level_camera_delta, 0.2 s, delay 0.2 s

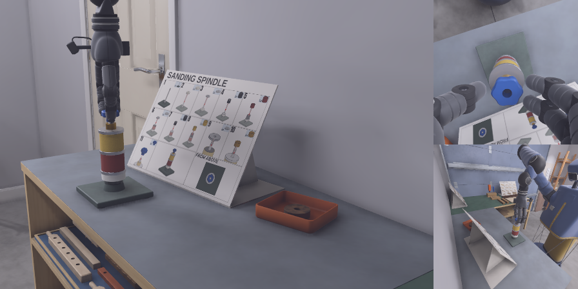R -244 215 1127, 0 100 0, -25 0 97, 50, tips 0 -37 176, 15 35 178, -15 35 178. Base. Camera 425, 0 26 97, 100 -1 0

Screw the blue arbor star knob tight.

R500500500500414500501i500501500m500501500 B500500500
